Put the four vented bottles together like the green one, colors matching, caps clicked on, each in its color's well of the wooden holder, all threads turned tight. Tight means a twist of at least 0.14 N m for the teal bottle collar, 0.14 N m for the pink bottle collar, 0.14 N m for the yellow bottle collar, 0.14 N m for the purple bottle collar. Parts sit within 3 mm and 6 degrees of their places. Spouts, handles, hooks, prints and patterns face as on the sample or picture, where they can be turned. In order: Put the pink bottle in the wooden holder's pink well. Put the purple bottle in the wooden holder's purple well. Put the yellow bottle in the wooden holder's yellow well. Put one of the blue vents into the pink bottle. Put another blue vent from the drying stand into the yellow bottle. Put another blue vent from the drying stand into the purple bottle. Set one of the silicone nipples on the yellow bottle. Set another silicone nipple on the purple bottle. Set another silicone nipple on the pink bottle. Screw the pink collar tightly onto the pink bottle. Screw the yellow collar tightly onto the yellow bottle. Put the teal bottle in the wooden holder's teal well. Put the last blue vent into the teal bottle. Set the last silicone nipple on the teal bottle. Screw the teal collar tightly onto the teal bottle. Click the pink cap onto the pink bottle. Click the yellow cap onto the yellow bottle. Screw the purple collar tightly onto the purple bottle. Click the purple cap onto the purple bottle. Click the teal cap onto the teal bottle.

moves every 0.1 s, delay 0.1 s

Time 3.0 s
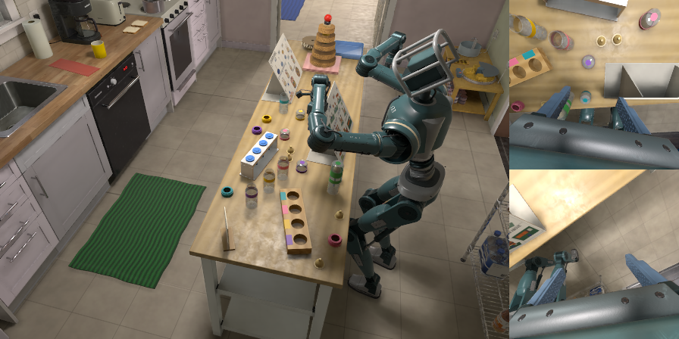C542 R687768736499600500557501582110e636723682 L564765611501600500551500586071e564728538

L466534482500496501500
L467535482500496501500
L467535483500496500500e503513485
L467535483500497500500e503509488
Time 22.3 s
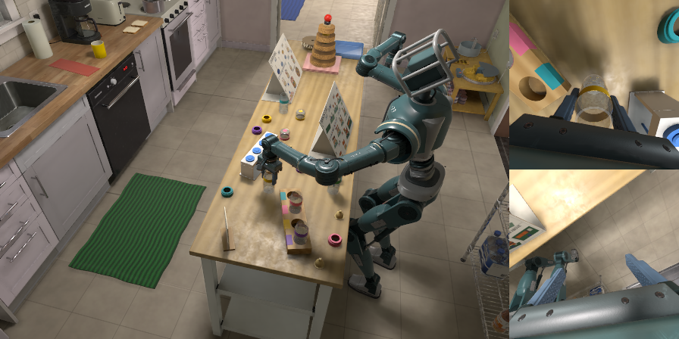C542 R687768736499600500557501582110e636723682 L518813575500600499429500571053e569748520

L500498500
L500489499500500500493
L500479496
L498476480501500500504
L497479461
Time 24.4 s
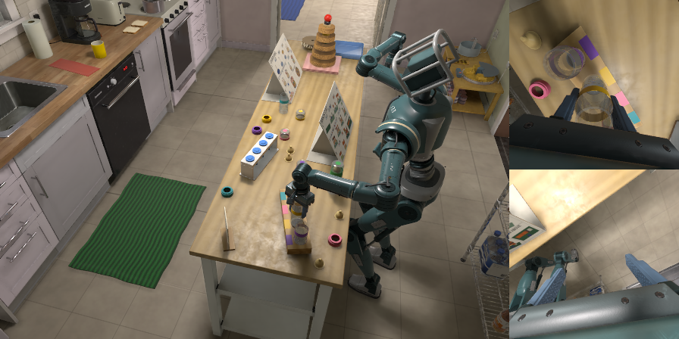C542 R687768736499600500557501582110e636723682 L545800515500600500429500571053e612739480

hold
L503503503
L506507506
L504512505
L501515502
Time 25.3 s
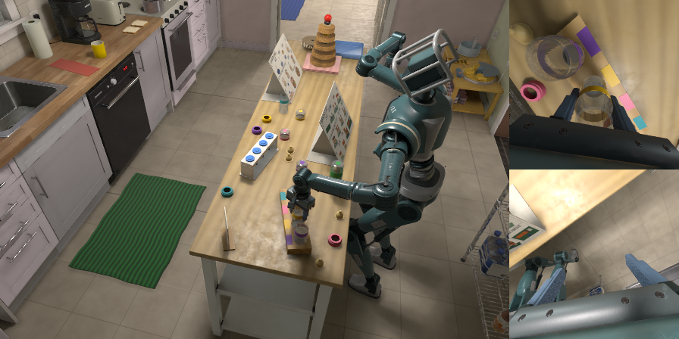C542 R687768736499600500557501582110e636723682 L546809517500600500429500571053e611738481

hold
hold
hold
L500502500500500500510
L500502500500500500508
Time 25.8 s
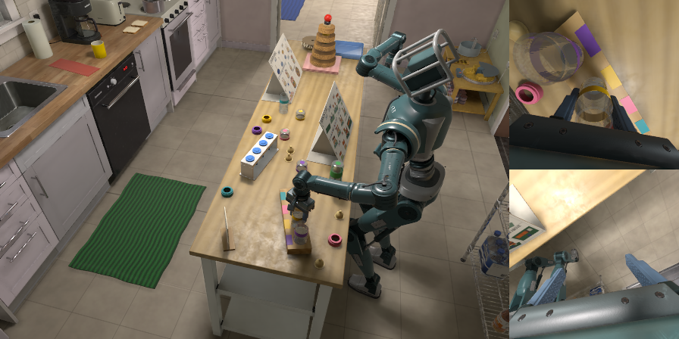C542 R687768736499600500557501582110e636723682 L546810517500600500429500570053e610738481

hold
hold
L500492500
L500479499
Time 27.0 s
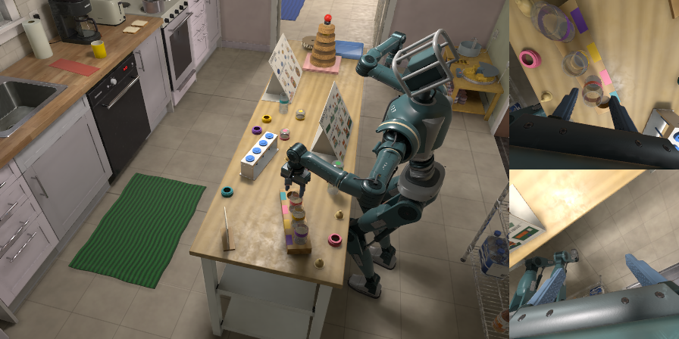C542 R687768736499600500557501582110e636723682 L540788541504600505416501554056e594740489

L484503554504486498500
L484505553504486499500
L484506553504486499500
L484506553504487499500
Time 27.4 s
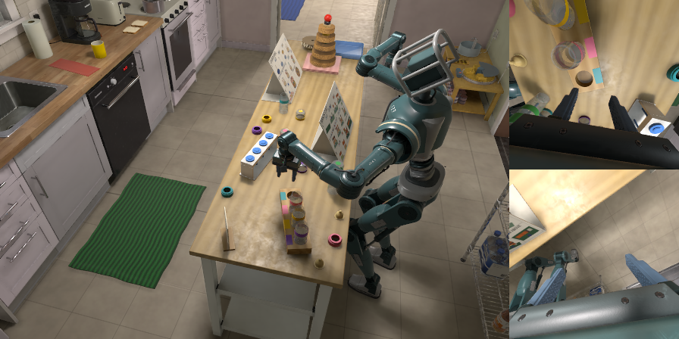C542 R687768736499600500557501582110e636723682 L534790561505599510407501537056e580742502

L484506553504487499500e473501533
L484506553504486500500
L483505553504486500500
L483506553504487500500
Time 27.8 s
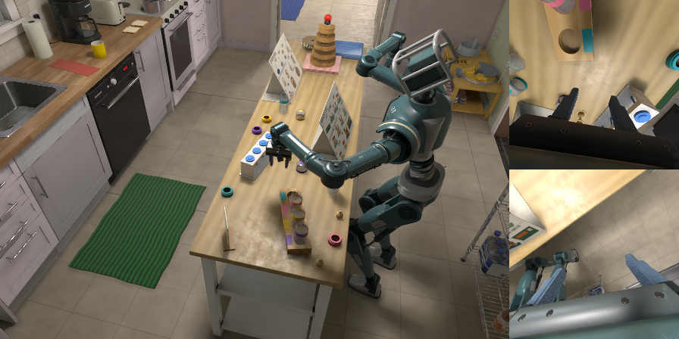C542 R687768736499600500557501582110e636723682 L526793587503599517401501515056e570743518

L483505553505487500500
L483505553505486501500
L483505553504486501500
L483505553504487501500
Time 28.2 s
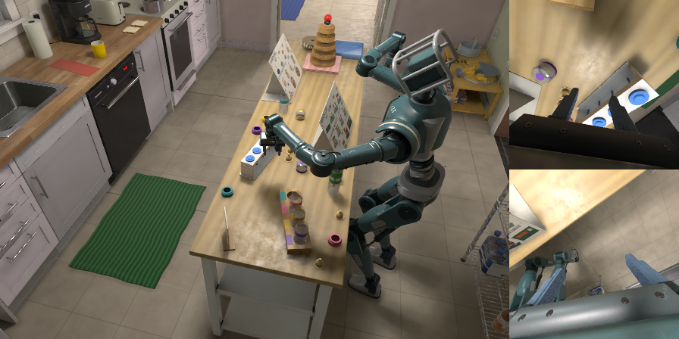C542 R687768736499600500557501582110e636723682 L520795607500597523400500497056e563745536

L483505551504487501500
L484504548504487501500
L487503539503490501500
L491502527502493501500
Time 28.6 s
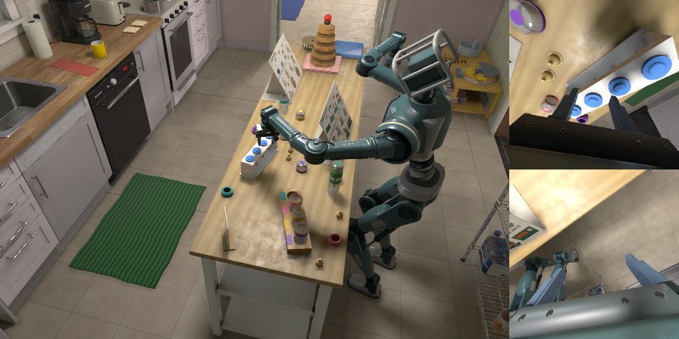C542 R687768736499600500557501582110e636723682 L513797630494596527403501477056e561746555

L494501515501496501500
L497500506
hold
hold
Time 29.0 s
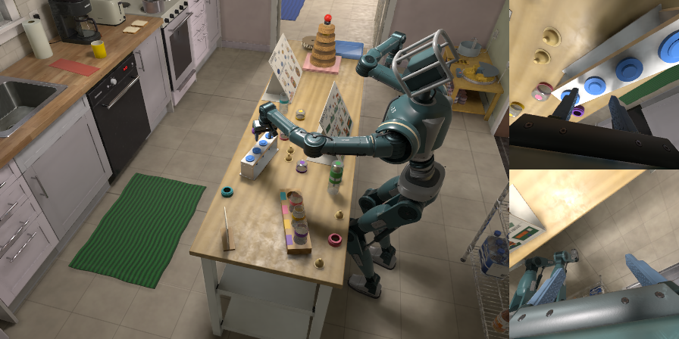C542 R687768736499600500557501582110e636723682 L512797635493596528403500474056e561746559

hold
L500509499
L500516499
L500517499
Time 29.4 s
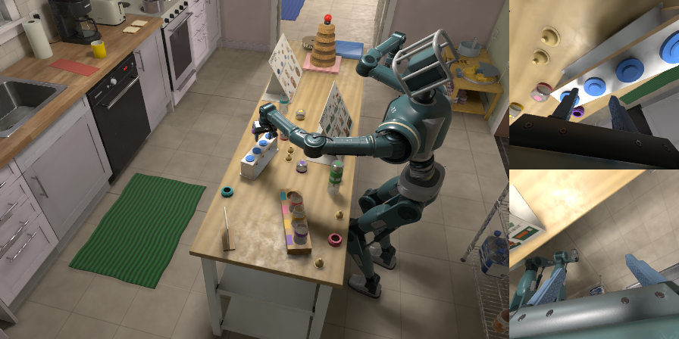C542 R687768736499600500557501582110e636723682 L512802634492596528403500474056e561748559

L500512499
hold
L500502500
hold
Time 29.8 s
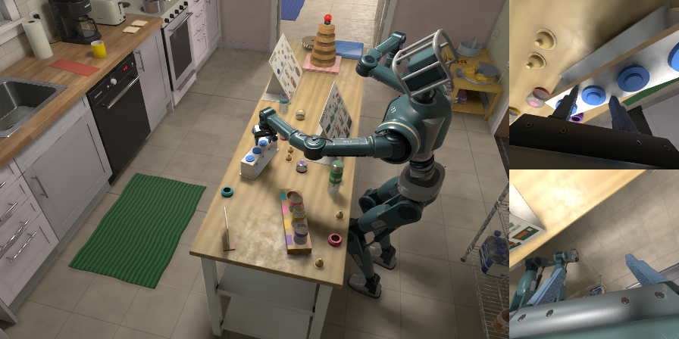C542 R687768736499600500557501582110e636723682 L512804634492596528403500474056e562749559

L500500500500500500479
L500500500
hold
hold
hold
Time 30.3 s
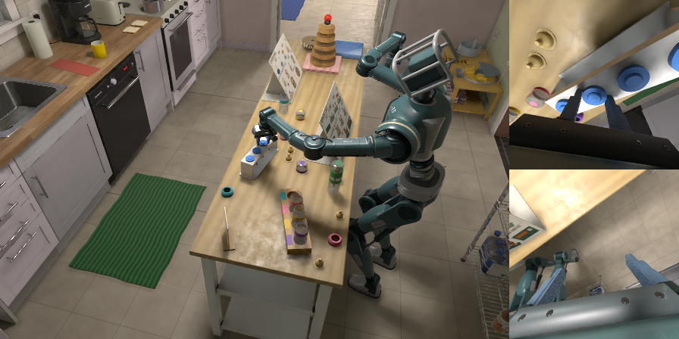C542 R687768736499600500557501582110e636723682 L512804634492596528403500474041e562749559

hold
L500493500
L500480500500500500493
L500465500500500500504
L500453500
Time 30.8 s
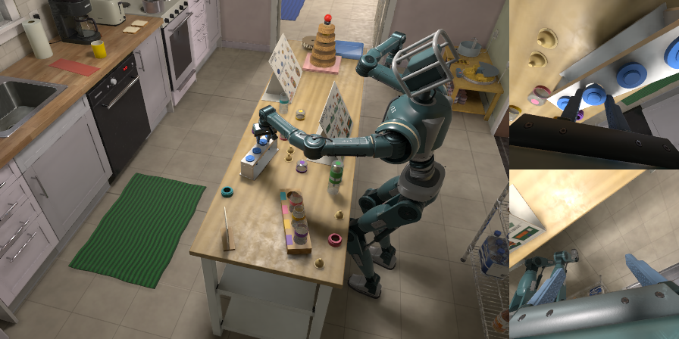C542 R687768736499600500557501582110e636723682 L512798634492596528403500474040e561746559

L502450495500498500500
L506455485500494500500
L511466471500489500500
L516480458500485500500
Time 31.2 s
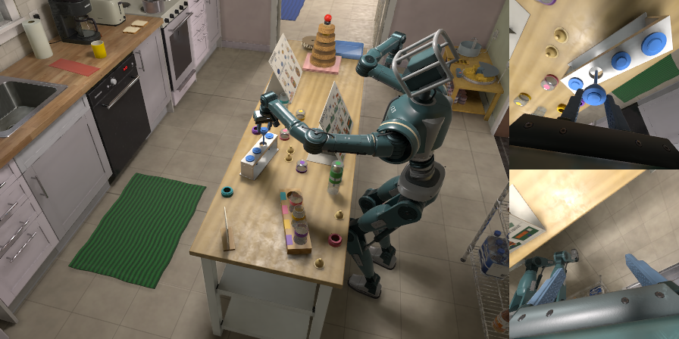C542 R687768736499600500557501582110e636723682 L513779630490596528405500468040e561738551

L519490451500482499500e508494444
L520496449500481499500e512496445
L521498448500481499500
L521498447500481499500
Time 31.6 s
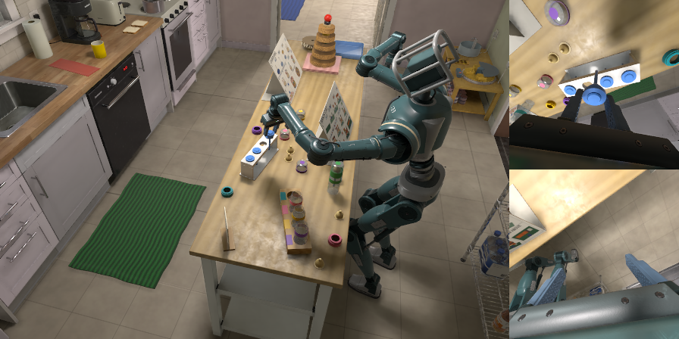C542 R687768736499600500557501582110e636723682 L521774609483595525417500444040e565737527

L521498448500481499500
L521498448499481499500
L521497448499481500500
L520497448500481500500
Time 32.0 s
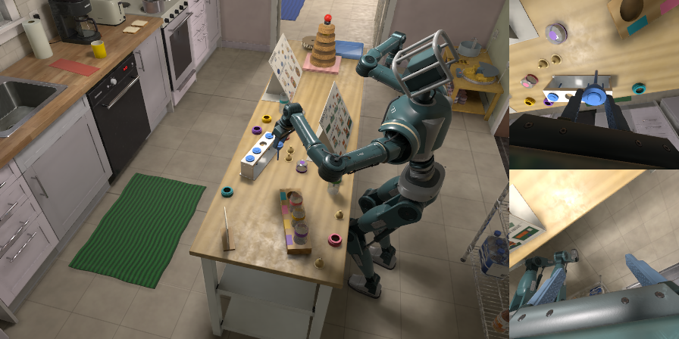C542 R687768736499600500557501582110e636723682 L530773587478596519435500424040e575738508

L520497447500481499500
L521496447500481499500
L521495447500481500500
L521495447499481500500
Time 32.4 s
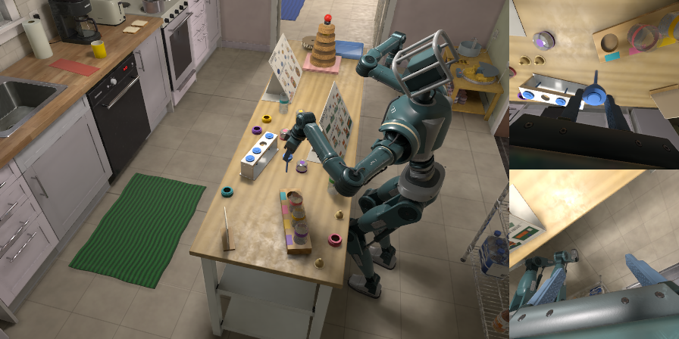C542 R687768736499600500557501582110e636723682 L540770561472595512463500407040e590740492

L520497449499482499500
L519500453500483499500
L516503461500486499500
L512503473500490499500
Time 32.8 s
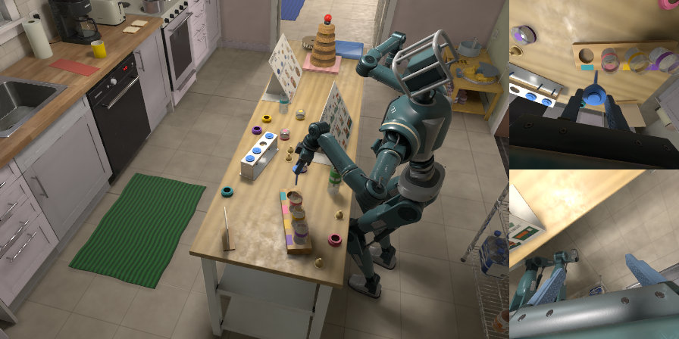C542 R687768736499600500557501582110e636723682 L547770543471596505485500401040e606742482

L506502485500494500500
L502501494
hold
L500500500
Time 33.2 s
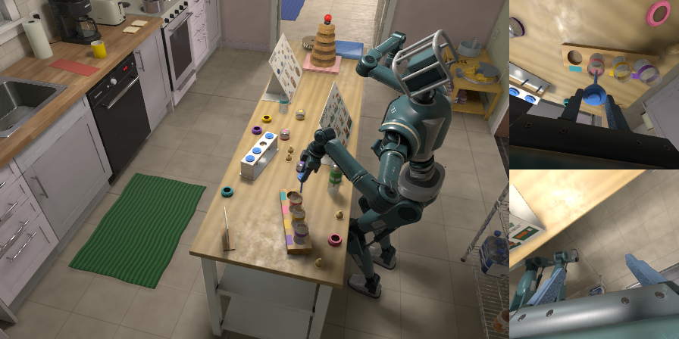C542 R687768736499600500557501582110e636723682 L549771537471596503492500400040e610743481

hold
L496504500
L488512501
L486525501
L492539501
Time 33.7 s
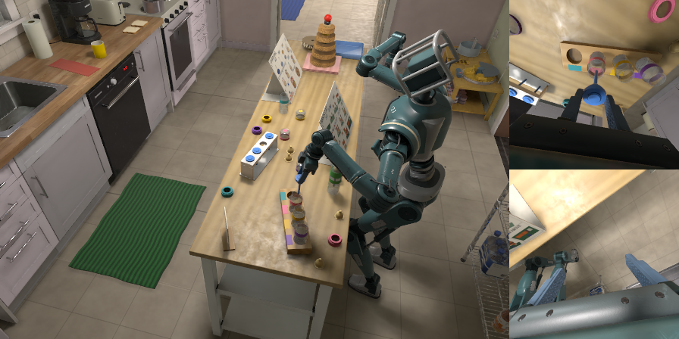C542 R687768736499600500557501582110e636723682 L545778537471596503492500400040e609742481

Re500500501 L498542500e506501498
L500536500e505502499
L500527500500500500500
L501518500
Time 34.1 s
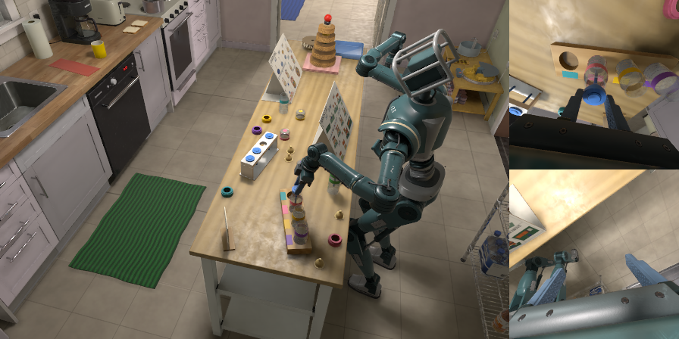C542 R687768736499600500557501582110e636723682 L545793537471596503492500400040e611742480

L501510500
L500505500
L500502500500500500510
hold
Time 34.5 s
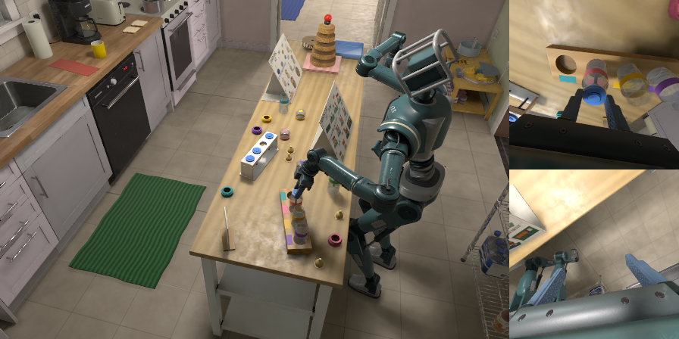C542 R687768736499600500557501582110e636723682 L545795537471596503492500400049e611742480

L500500500
hold
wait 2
L499488502
L496477507500499500500
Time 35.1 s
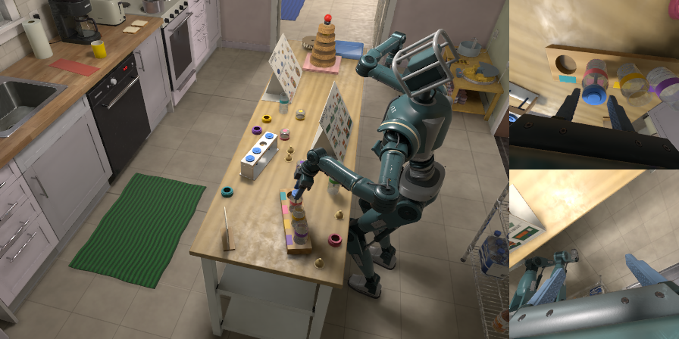C542 R687768736499600500557501582110e636723682 L545793538471596503492500400050e611742481

L489476522500497500500
L481483536500496500506
L476492544500495500500
L475501545500494500500
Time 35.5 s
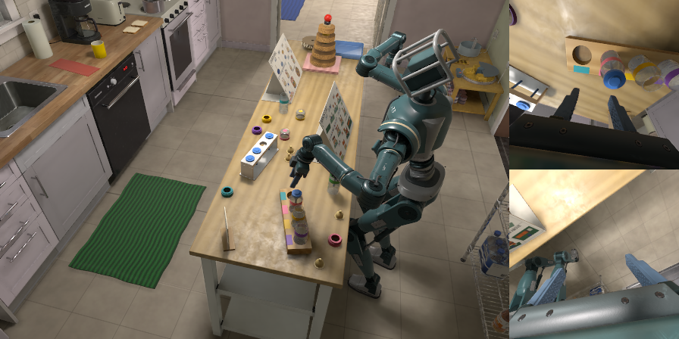C542 R687768736499600500557501582110e636723682 L537786553471596501498500400056e596741488

L476506546500494500500
L476509546500494500500
Re500500500 L476510545500494500500e463498540
L476509545500495501500
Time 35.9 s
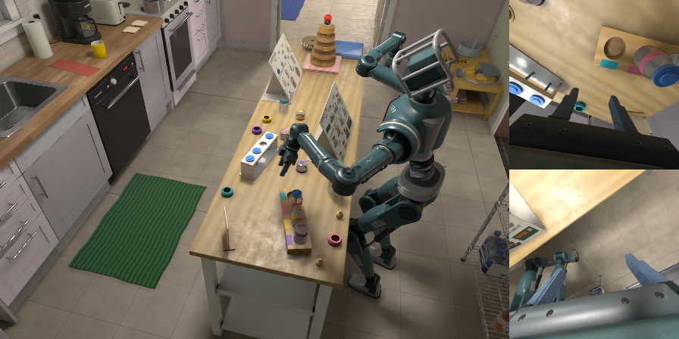C542 R687768736499600500557501582110e636723682 L528789571472596498506500400056e578740505

L476507545500495501500
L476509545500495500500
L475509546500494501500
L476508546500494501500
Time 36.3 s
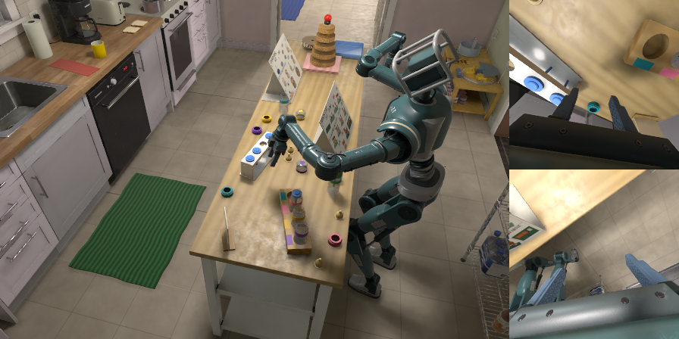C542 R687768736499600500557500582110e636723682 L517793590471596495515499401056e566741525

L476508545501495500500
L476507544501495500500
L477506542500495501500
L480505538500495501500
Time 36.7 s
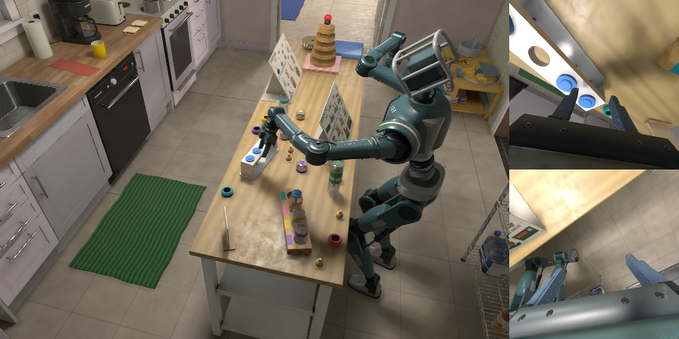C542 R687768736499600500557500582110e636723682 L508796610472596493523499403056e561743549

L485504527
L490503517500498501500
L495502508
hold
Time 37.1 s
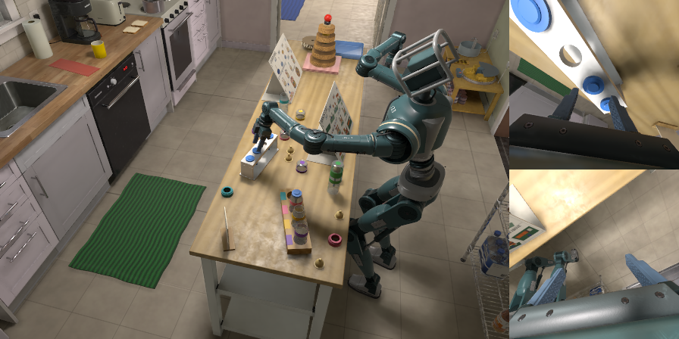C542 R687768736499600500557501582110e636723682 L503797618472595491526499404056e561743561

hold
hold
L499508499
L500516499
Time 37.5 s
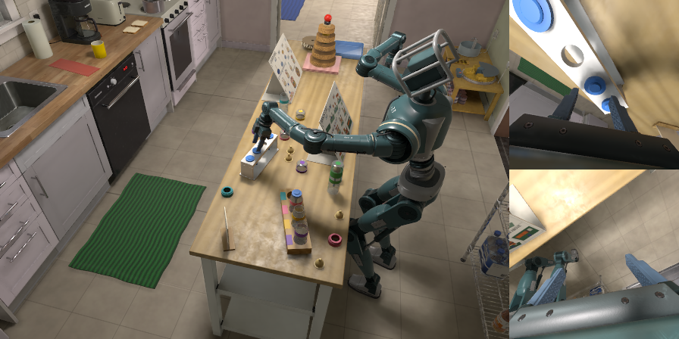C542 R687768736499600500557501582110e636723682 L503799618471595492526500404056e561744561

L500516499
L500511500
L500506501
hold
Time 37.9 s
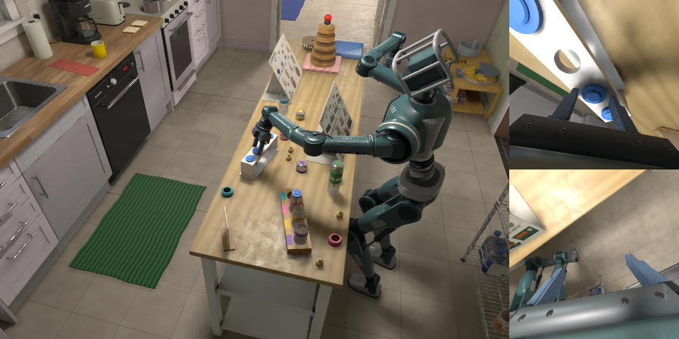C542 R687768736499600500557501582110e636723682 L503804618471595492526499404056e561746561

L500500500
L500500499501500500480
hold
L500500500
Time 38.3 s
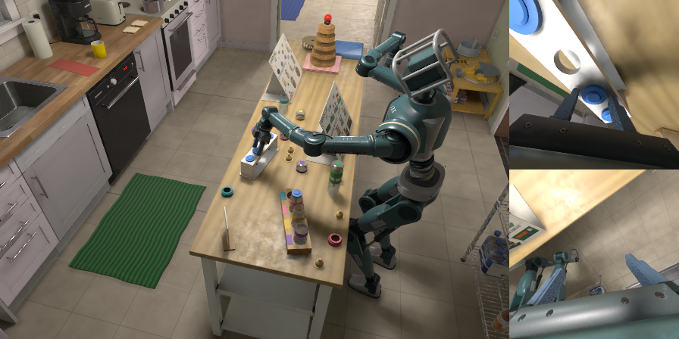C542 R687768736499600500557501582110e636723682 L503804618471595492526500404045e561746560

hold
hold
L500500500499500500492
L500498500
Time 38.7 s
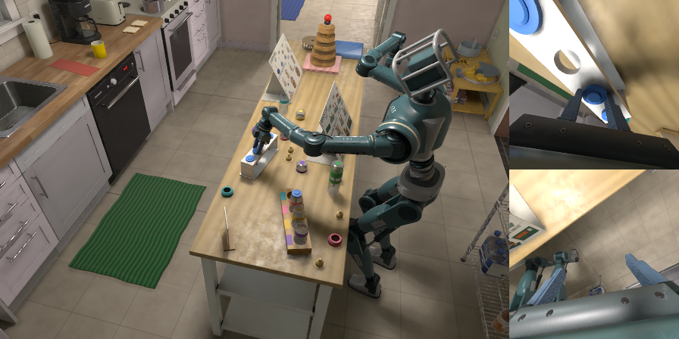C542 R687768736499600500557501582110e636723682 L503804618471595492526500404040e561746561

L500487500
Re500500500 L500473500501500500504e499484499
L500459500
L501452498
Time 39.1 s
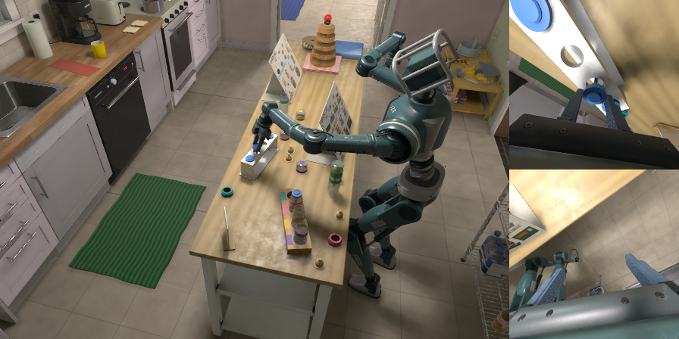C542 R687768736499600500557501582110e636723682 L503793618471595492526500404040e561740560

L504453491
L509458482
L515471468
L520483456
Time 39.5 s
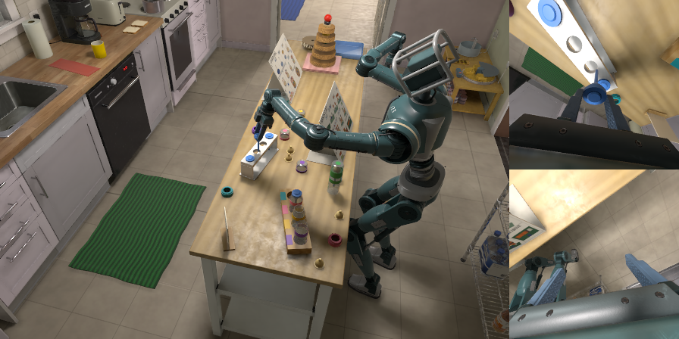C542 R687768736499600500557501582110e636723682 L508775608471595492526500404040e561733551

L523491451
L524494451
L524494451499500499500
L524494451
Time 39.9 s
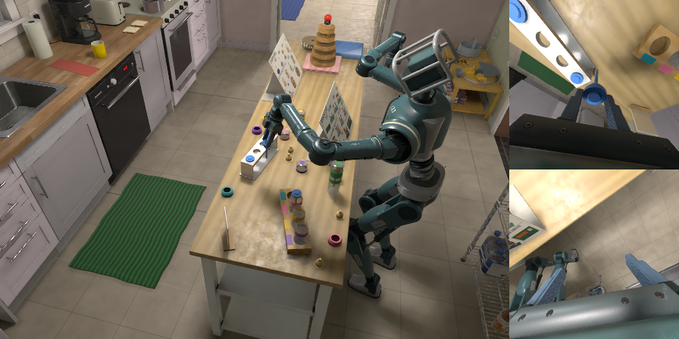C542 R687768736499600500557501582110e636723682 L518772587471595492526500403040e566734528

L523494451
L523494451
L524493451
L524493451
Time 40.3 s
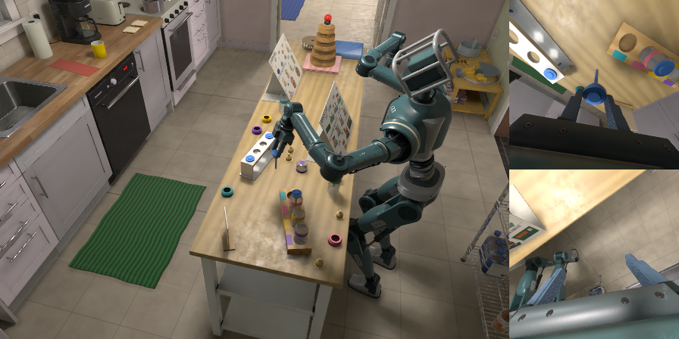C542 R687768736499600500557501582110e636723682 L526769568471595492526500404040e575736508

L523493451
L523493451
L523493452
L524495451
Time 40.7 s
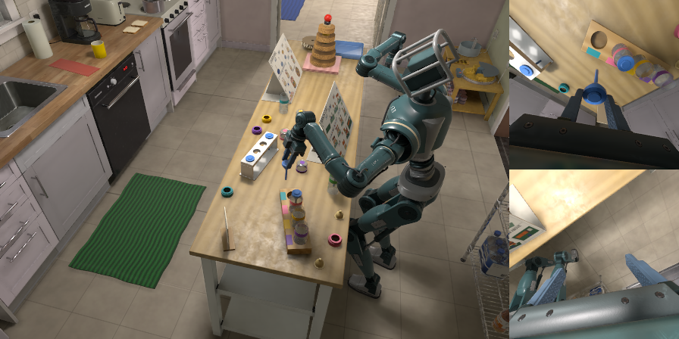C542 R687768736499600500557501582110e636723682 L536766547471595492526500403040e590739492

L524498451
L523502452e543515477
L521508455e542517481
L518513461e543512483
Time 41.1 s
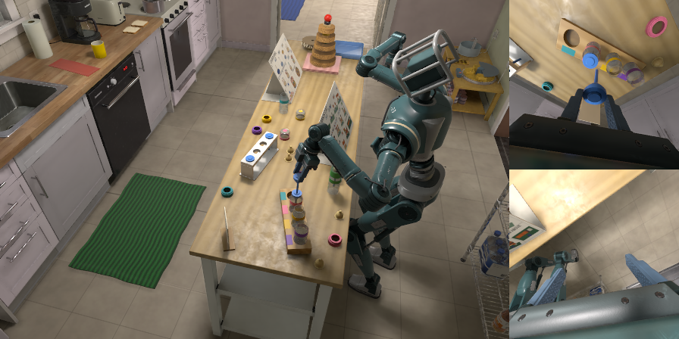C542 R687768736499600500557501582110e636723682 L546768525471596492526500403040e609745482

L514512471e534503489
L509508481e522500494
L504504491
hold
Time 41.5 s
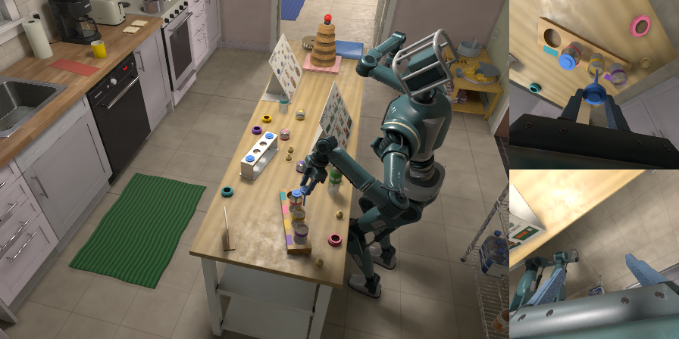C542 R687768736499600500557501582110e636723682 L550771517472596492526500403040e620746478

hold
hold
hold
L491507498
L484517496
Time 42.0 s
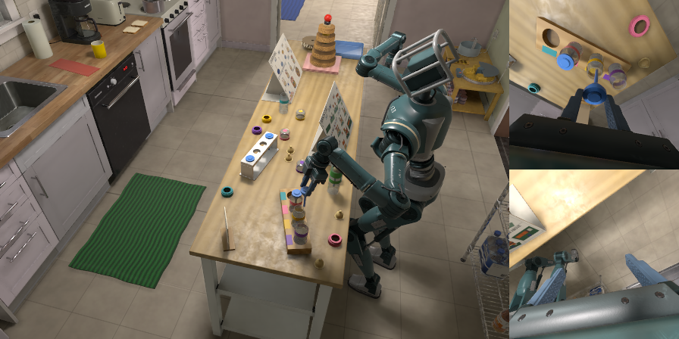C542 R687768736499600500557501582110e636723682 L548772517472596492526500404040e619746478

L487532497
L495543499
L500541500
L501533500e508503498
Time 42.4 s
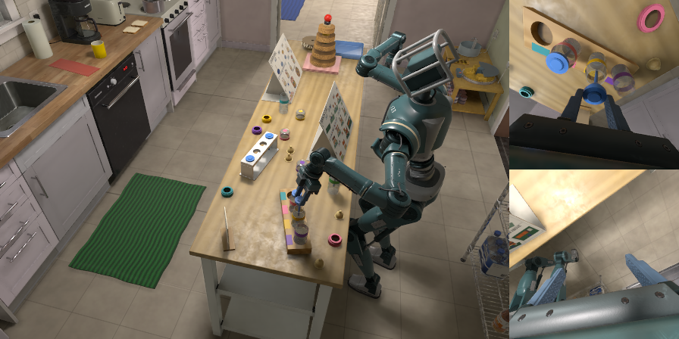C542 R687768736499600500557501582110e636723682 L545787516472596492526499404040e621745478

L501522500
L500514500
L500508500
L500504500500500500510
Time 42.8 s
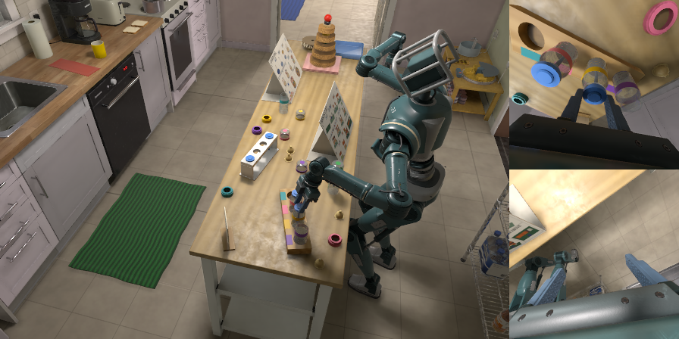C542 R687768736499600500557501582110e636723682 L545795516472596492526500404040e622745477

hold
hold
hold
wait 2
L499488502
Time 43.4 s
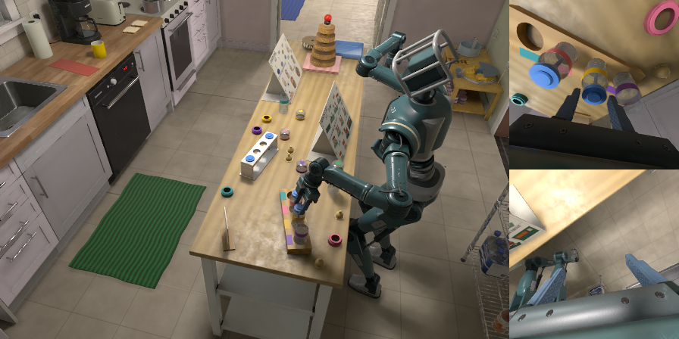C542 R687768736499600500557501582110e636723682 L545795516472596492526500404050e622745477

L497477506
L488476520
L479482534500500500506
L474491542
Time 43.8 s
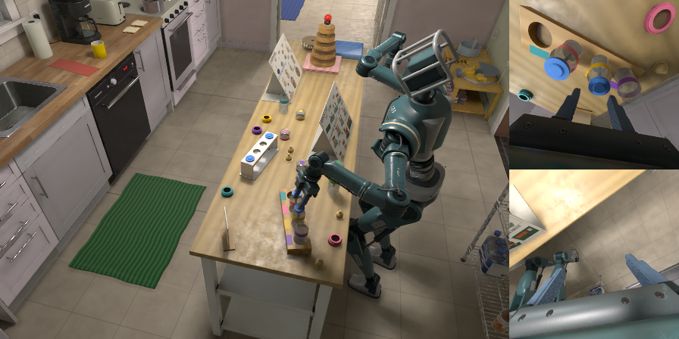C542 R687768736499600500557501582110e636723682 L542787522471596492526500403050e612744480

L474498544
L475503543
L474507543
L474509544
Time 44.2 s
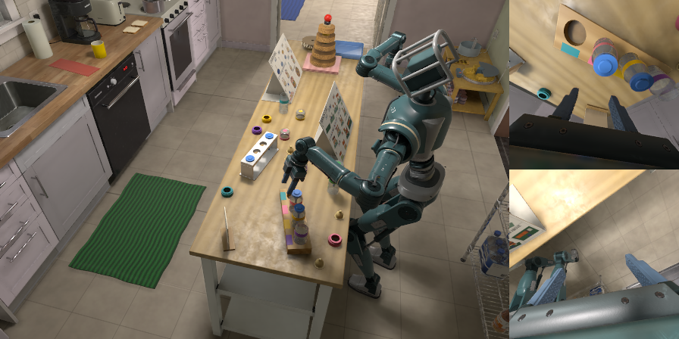C542 R687768736499600500557501582110e636723682 L530787543472596492526499404056e593741490

L474509545e461495533
Re500499500 L474509545e464494534
L474509543
L474507543
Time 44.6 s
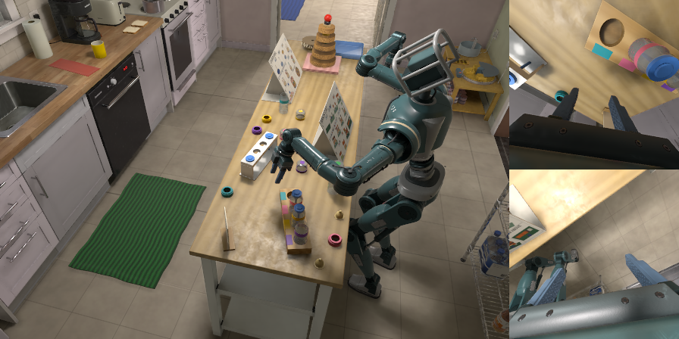C542 R687768736499600500557501582110e636723682 L519791562472596492526499404056e577739505

L474507543
L474507544
L474507544
L474506544
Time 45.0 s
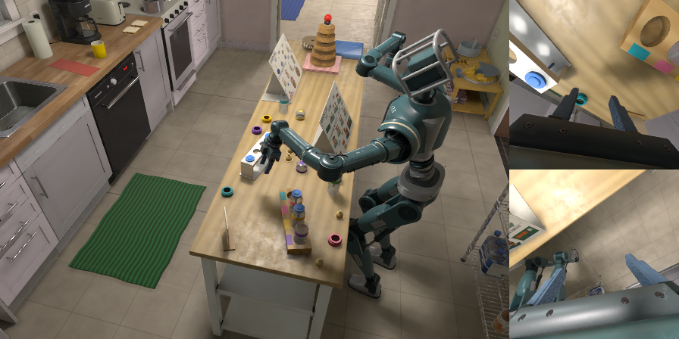C542 R687768736499600500557501582110e636723682 L509794579472596492526499404056e566740525

L474506543
L476506540e489499548
L479505535
L484503527
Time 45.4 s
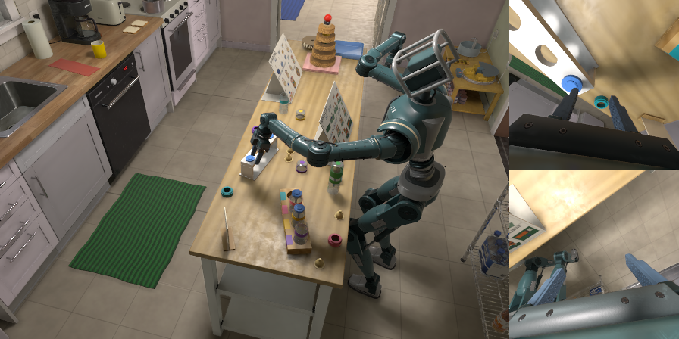C542 R687768736499600500557501582110e636723682 L499797597472596491526499404056e561740546

L489502517
L494500507
hold
hold
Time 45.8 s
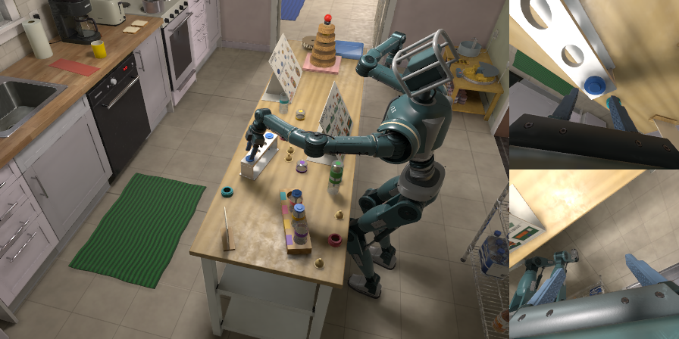C542 R687768736499600500557501582110e636723682 L495797604471595492526499404056e561740552

L500509499
L500516500
L500517500
L500512500
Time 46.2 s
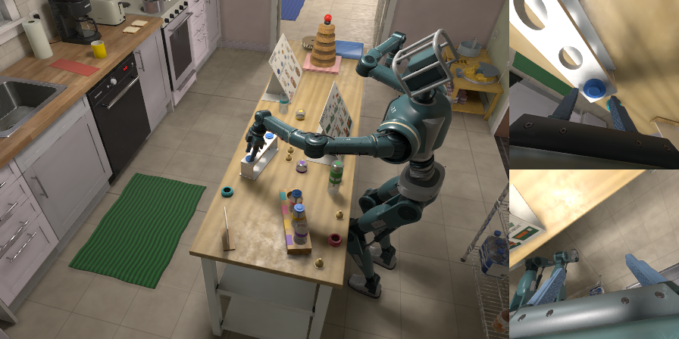C542 R687768736499600500557501582110e636723682 L495802603471595492526499404056e561743552

L500506500
L500502500
hold
L500500500500500499480
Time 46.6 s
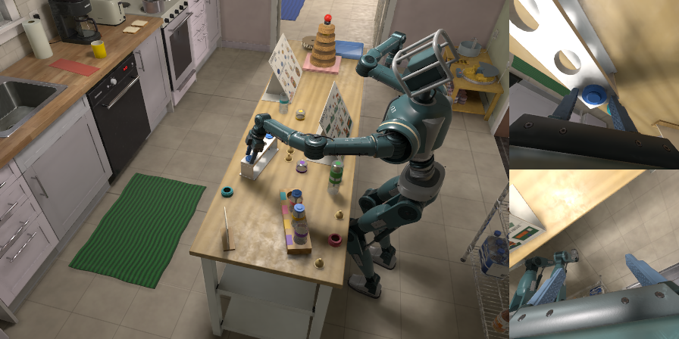C542 R687768736499600500557501582110e636723682 L495804603471595492526500404056e561743552

hold
hold
hold
hold
